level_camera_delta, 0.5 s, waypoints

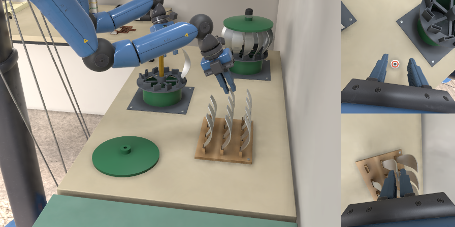R 182 608 1222, 43 90 -8, 88 -44 -16, 13. L -14 648 1633, 26 86 -43, -85 -1 -52, 46. Base. Camera 750, -1 50 87, 100 1 0

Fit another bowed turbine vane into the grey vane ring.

R504509499500500500500 L500500500
